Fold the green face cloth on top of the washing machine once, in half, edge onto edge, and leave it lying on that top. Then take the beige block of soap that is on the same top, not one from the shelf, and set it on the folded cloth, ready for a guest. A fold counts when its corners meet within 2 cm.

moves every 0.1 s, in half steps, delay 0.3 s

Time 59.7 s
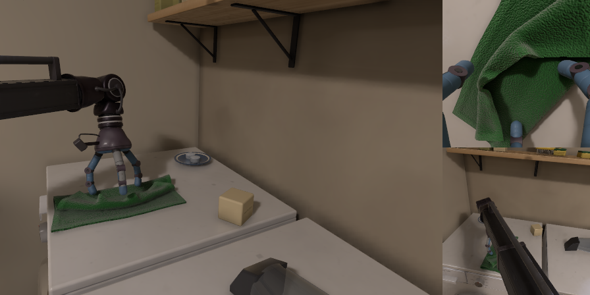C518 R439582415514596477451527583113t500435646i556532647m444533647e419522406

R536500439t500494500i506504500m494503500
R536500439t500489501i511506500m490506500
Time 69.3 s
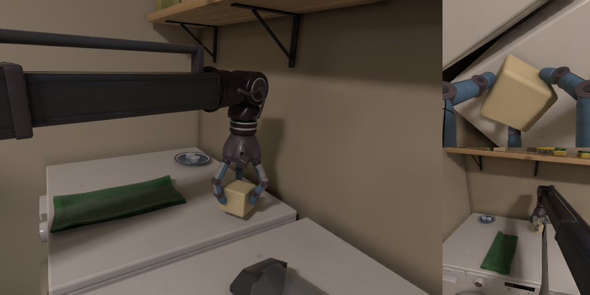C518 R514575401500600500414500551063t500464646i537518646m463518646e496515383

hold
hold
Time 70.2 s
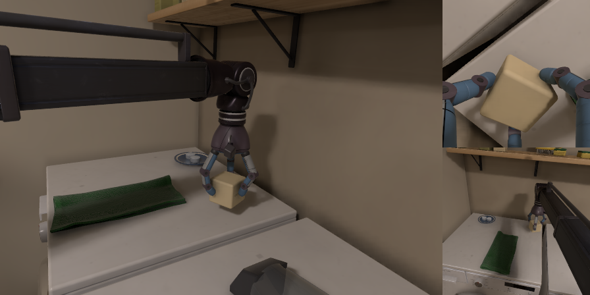C518 R506572402500600500417500557063t500464645i537519646m463518646e490510384

R365500518500526500500
R365500518500526500500
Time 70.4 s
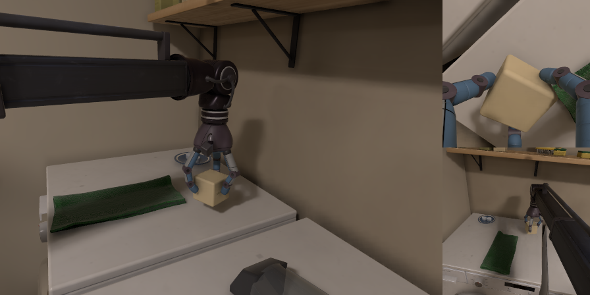C518 R496572403500600500421500562063t500464645i537519646m463518646e481510385

R363498518500526500500
R363498518500528500500
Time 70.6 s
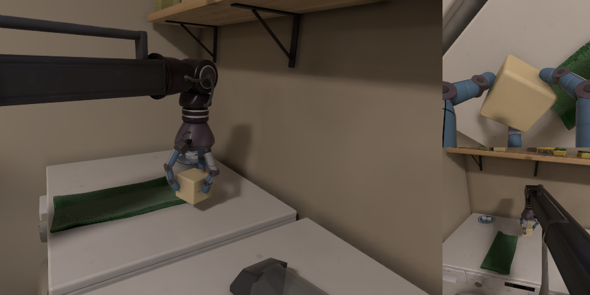C518 R485572405500600500426500567063t500464645i537519646m463518646e471510385

R365500518500528500500i476492493m524493493
R371500517500526502500
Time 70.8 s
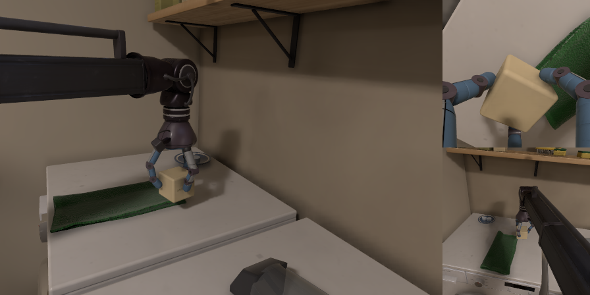C518 R478572406500600500430500571063t500464645i537519646m463518646e461510386

R379500516500524502500
R399500512500520502500
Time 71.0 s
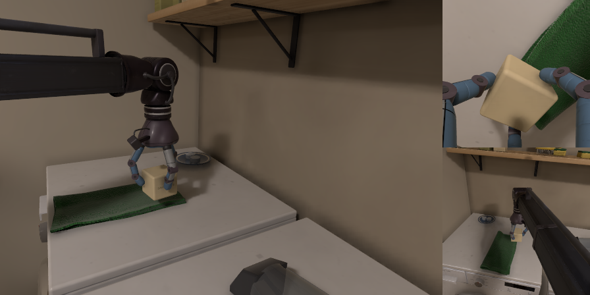C518 R467572407501600500435500576063t500464645i537519646m463518646e452510387

R419498511500516500500
R448498507
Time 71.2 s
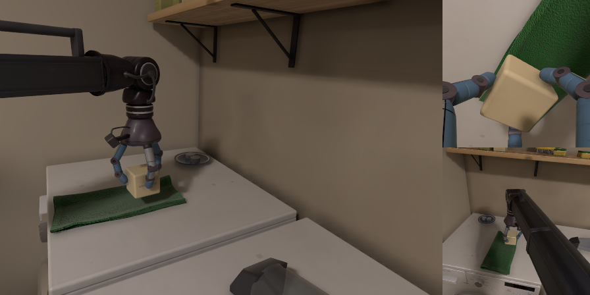C518 R454572409500600500443500582063t500464645i537519646m463518646e442510388

hold
hold
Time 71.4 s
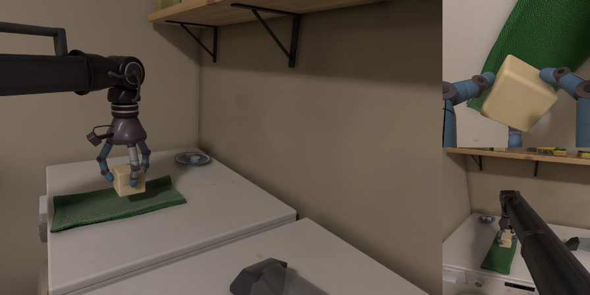C518 R446572410500600500447500585063t500464645i537519646m463518646e434510389

hold
hold
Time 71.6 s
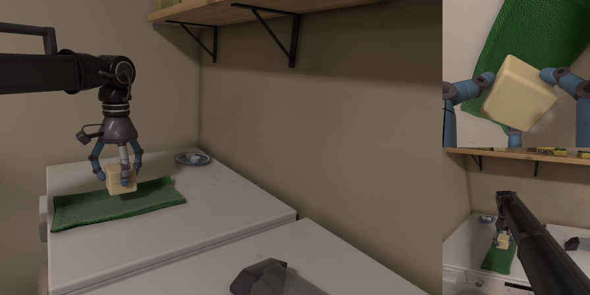C518 R442572411500600500450500586063t500464645i537519646m463518646e429510389

Ri476493493
hold
R500510500e500512500
